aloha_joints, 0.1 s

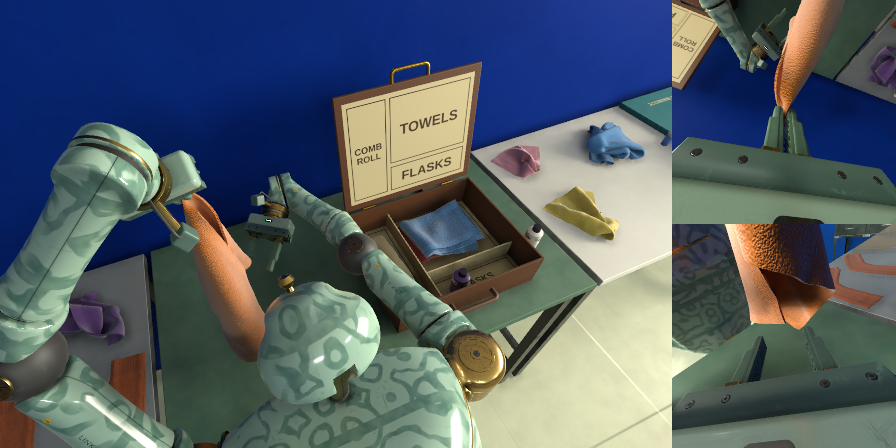R joints 110 -10 -103 15 -78 159 -171, 551 49 168, -76 57 -31, 60 80 0, 49. L joints 162 26 -70 80 163 -146 -56, 455 127 522, 62 -15 -77, 2 99 -17, 4. Torso joints 157. Base. Camera -30 48 924, 62 -22 -75, -38 -92 -5
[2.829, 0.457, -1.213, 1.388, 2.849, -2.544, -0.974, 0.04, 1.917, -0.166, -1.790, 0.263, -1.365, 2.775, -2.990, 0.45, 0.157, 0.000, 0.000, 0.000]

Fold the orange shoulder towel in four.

[2.827, 0.455, -1.213, 1.388, 2.848, -2.544, -0.975, 0.03, 1.921, -0.092, -1.756, 0.418, -1.214, 2.566, -2.794, 0.45, 0.157, 0.000, 0.000, 0.000]
